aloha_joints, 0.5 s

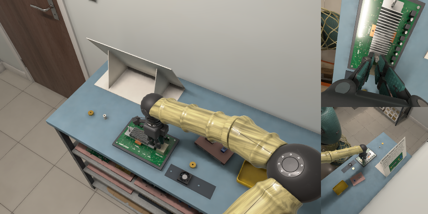R joints 132 37 47 116 -64 -66 -12, 652 -146 63, 0 -1 -100, 95 -30 0, 14. Torso joints 522. Base. Camera 129 -306 997, 59 15 -79, 22 -98 -3
[2.309, 0.645, 0.823, 2.021, -1.122, -1.145, -0.215, 0.12, 0.522, 0.000, 0.000, 0.000]

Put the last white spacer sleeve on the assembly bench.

[2.338, 0.646, 0.833, 2.013, -1.089, -1.172, -0.231, 0.09, 0.522, 0.000, 0.000, 0.000]
